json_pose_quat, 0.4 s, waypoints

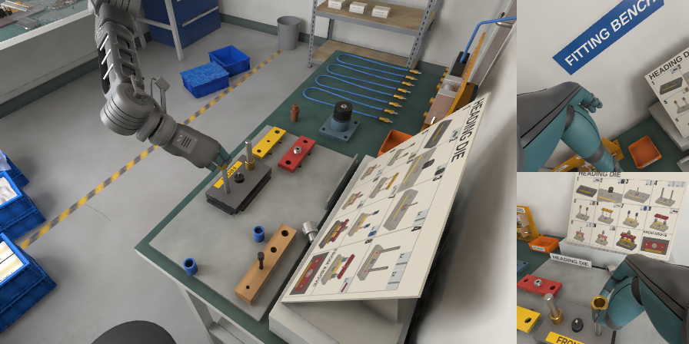R 209 -449 168, 0 50 -87, 100 -1 -1, 10, tips 15 30 124, 15 65 125, 6 45 63, -10 42 56. L 456 -57 496, 0 0 -100, -100 0 0, 96, tips 15 12 123, 21 -106 124, 4 -106 125, -13 -107 122. Camera 571 -803 658, -39 55 -74, 83 56 -3
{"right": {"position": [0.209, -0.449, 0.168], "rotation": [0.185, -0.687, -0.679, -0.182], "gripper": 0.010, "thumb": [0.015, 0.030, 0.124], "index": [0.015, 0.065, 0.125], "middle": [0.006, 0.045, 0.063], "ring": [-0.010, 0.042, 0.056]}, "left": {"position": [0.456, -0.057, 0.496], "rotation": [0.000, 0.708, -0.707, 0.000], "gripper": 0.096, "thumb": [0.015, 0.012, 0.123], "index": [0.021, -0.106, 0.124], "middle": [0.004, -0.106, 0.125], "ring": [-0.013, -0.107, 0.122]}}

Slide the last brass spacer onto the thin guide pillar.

{"right": {"position": [0.209, -0.449, 0.127], "gripper": 0.000, "thumb": [0.017, 0.048, 0.118], "index": [0.018, 0.048, 0.119]}, "left": {"position": [0.456, -0.057, 0.497]}}
